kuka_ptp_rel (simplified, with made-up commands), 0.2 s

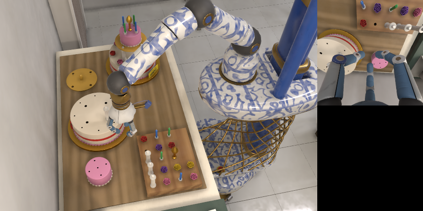R joints -20 41 4 79 -3 59 -40, 569 209 201, 1 0 -100, 43 90 1, 30, tips 0 -23 146, 20 12 147, -20 11 147. Torso joints 534. Base. Camera 580 899 1217, -12 -60 -79, -98 19 0

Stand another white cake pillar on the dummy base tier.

PTP_REL {A1 -6.02, A2 0.98, A3 -0.59, A4 -0.45, A5 0.13, A6 -0.48, A7 8.14}
GRIP(31.1)
